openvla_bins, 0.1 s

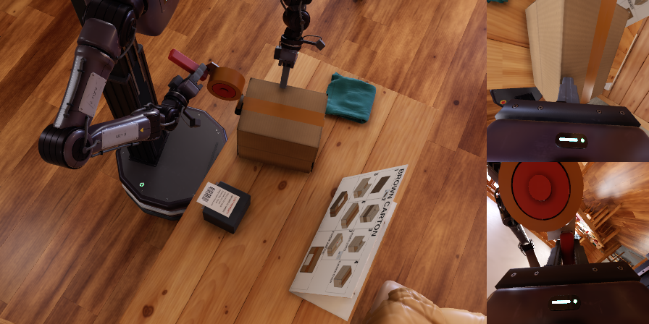R -131 -277 1585, 43 -74 52, -61 19 77, 22. L 127 -247 1670, -15 86 49, -20 46 -87, 0. Base. Camera 1624, 0 -42 -91

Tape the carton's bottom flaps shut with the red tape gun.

128 129 130 128 128 128 28 128 128 128 128 128 128 9 128 128 128
